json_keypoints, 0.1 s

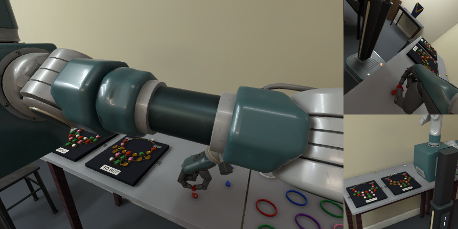R 309 -289 40, 0 0 -100, -21 98 0, 3, tips 18 32 107, 20 58 109, 7 44 67, -10 40 60, -21 40 54. Base. Camera -107 -435 491, 82 43 -39, 45 -89 -3
{"arm": {"points": [308.8, -288.9, 160.1, 311.3, -300.3, 40.1, 306.4, -277.4, 40.1], "thumb": [18.2, 32.4, 107.1], "index": [19.5, 57.7, 109.0], "middle": [6.8, 44.0, 66.9], "ring": [-9.5, 40.0, 59.5], "little": [-20.8, 40.2, 53.9]}, "base": [0.0, 0.0, 0.000]}

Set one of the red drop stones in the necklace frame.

{"arm": {"points": [318.8, -224.4, 165.7, 321.1, -233.7, 45.6, 317.0, -214.1, 45.7], "thumb": [18.2, 38.5, 103.7], "index": [20.4, 49.2, 104.5], "middle": [6.8, 44.0, 64.7], "ring": [-9.6, 41.0, 57.3], "little": [-21.1, 40.6, 52.6]}, "base": [0.0, 0.1, 0.000]}
